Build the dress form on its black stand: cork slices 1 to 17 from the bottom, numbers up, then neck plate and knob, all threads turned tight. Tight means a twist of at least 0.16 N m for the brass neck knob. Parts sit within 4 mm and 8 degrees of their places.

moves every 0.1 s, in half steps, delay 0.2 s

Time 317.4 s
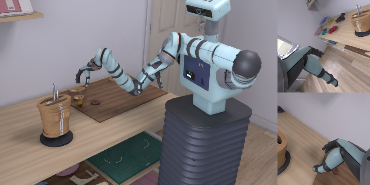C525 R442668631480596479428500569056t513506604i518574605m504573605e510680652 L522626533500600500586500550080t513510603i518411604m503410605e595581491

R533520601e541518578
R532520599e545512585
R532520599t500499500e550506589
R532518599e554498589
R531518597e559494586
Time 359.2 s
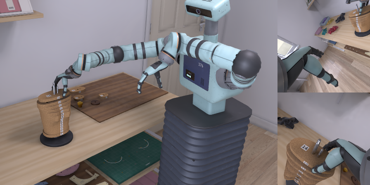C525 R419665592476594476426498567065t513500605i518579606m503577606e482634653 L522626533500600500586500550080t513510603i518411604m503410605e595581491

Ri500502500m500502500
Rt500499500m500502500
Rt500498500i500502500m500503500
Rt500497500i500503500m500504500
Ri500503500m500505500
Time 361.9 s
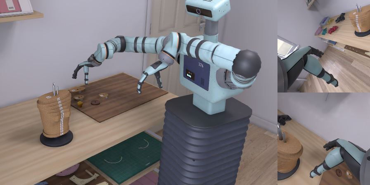C525 R440657616476594476426498567081t513492604i518586605m503587605e486628683 L522626534500600500586500550080t513510603i518411604m503410605e595581491

hold
B502501500
B511504500
B525509500
B538513501
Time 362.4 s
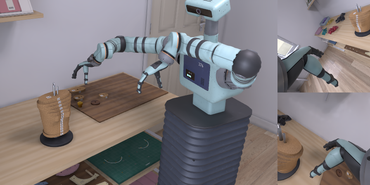C525 R440657616476594476426498567081t513492604i518586605m503587605e486628682 L522626533500600500586500550080t513510603i518411604m503410605e595581491

B543514501
B539513501
B528510500
B514505500
hold
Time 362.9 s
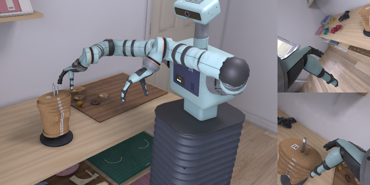C525 R424659597477595477425498566081t513492604i518586605m503587605e473628667 L506627515501600501586499551080t513510603i518411604m503410605e582581476

hold
hold
hold
hold
hold
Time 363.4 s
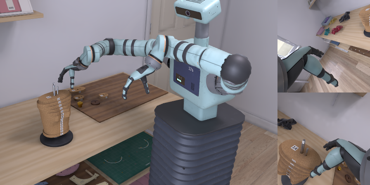C525 R426657599476594475425498567081t513492604i518586605m503587605e471628665 L508625517499600499586501551080t513510603i518411604m503410605e580581474

hold
hold
hold
R495502528t500503500i500496500m500497500
R484512554503502498500t500504501i500497501m500498501
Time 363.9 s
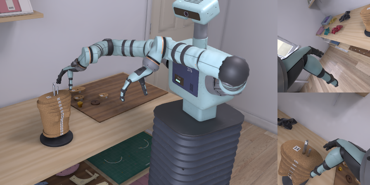C525 R425657598476594476425498566081t513492604i518586605m503587605e471628665 L507626516500600500586500551080t513510603i518411604m503410605e580581473

R478516579503502496500t500509502i500494502m500496501
R475518594503502496500t500502500i500498500m500499500
R477518602503502498500t500507501i500494500m500497500
R477518602505502497500t500512501i500492500m500495500
R476518600505502497500t500497499i500503499m500499500
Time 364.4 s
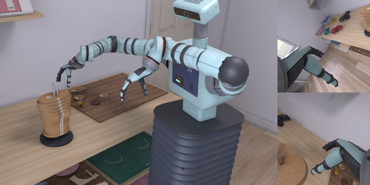C525 R419662617478595478426499568070t513499605i518580606m503583605e476627677 L507626515500600500586500551080t513510603i518411604m503410605e580581473

R475518599503502496500
R474518597503502496500
R475518599505502497500
R476520600505502497500
R476518600503502498500
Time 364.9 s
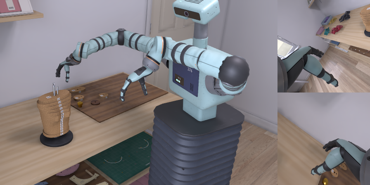C525 R412668645482597482427499569072t513497605i518582605m503582605e487621692 L507626516500600500586500551080t513510603i518411604m503410605e580581473

R477518598503504498500
R477520598505504497500
R478522599504502495500
R484524598504502495500
R493530598507504496500
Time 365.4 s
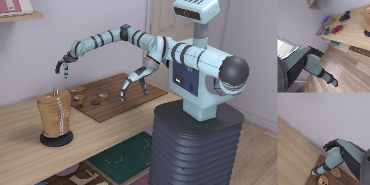C525 R405675673485598486429499570073t513497604i518582605m503582605e493616697 L507626516500600500586500551080t513510603i518411604m503410605e580581473

R501536596509504495500
R516544590508504493500
R530552582509506491500
R543556570510506490500
R552560560510506490500
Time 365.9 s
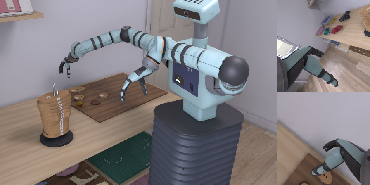C525 R405686699491599491431500572073t513497604i518582605m503582605e495618699 L507626516500600500586500551080t513510603i518411604m503410605e580581473

R548556553509506491500
R537550546505504493500
R525542537504502495500
R514534529503502498500
R508530527
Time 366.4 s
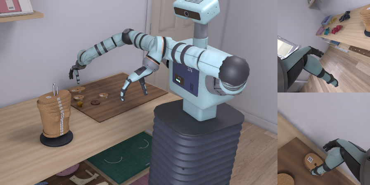C525 R416702715499600498434501575073t513497604i518582605m503582605e498622701 L507626516500600500586500551080t513510603i518411604m503410605e580581473

R505526525
R503514514
hold
hold
hold
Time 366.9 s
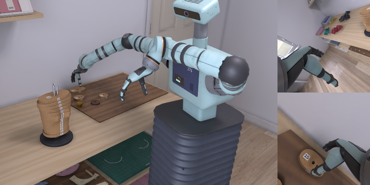C525 R417709721500600499435500576073t513497604i518582605m503582605e498629701 L507626516500600500586500551080t513510603i518411604m503410605e580581473

hold
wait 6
R507516496
R510536492502502499500
R509536495
R505526497500500500500t500503500i500496500m500498500
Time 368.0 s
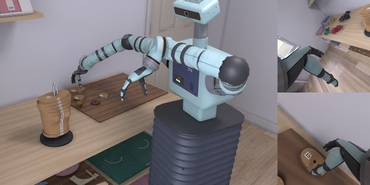C525 R417712720500600500435500576073t513497604i518582605m503582605e498630701 L507626516500600500586500551080t513510603i518411604m503410605e580581473

R503518498i500497501m500499500
R503514498t500509501i500493501m500497500
R503508498t500501500i500499500m500499500
Rt500506501i500495500m500498500
Rt500508500i500495500m500497500
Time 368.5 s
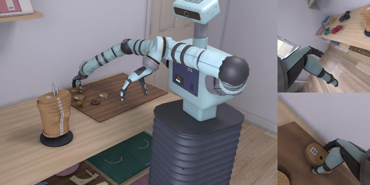C525 R418720719500600500435500576064t513502605i518577606m503580605e498636699 L507626516500600500586500551080t513510603i518411604m503410605e580581473

Rt500510500i500493500m500496500
Rt501515500i499490500m500495500
Ri499489500
Rt501517499i499487500m500494500
hold
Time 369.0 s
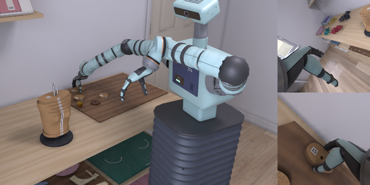C525 R418720720500600500435500576059t513505605i518576606m503577605e498637699 L507626516500600500586500551080t513510603i518411604m503410605e580581473

hold
R502470499
R502444499
R501432493
R498430485
R487430464500498500500
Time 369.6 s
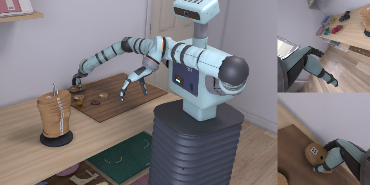C525 R418714720500600500435500576058t513505605i517575606m503576606e498632701 L507626516500600500586500551080t513510603i518411604m503410605e580581473

R473432444
R467434432499498498500
R466434427499496498500
R468432426
R470432425
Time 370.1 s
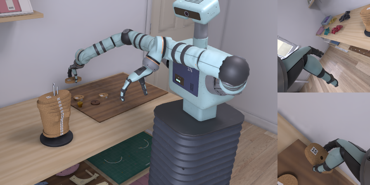C525 R412696708500600500434500575058t513505605i517575606m503576606e496622700 L507626516500600500586500551080t513510603i518411604m503410605e580581473

R473432423500498500500
R478434423500496500500
R484434422
R491436418498498501500
R499436416501498502500
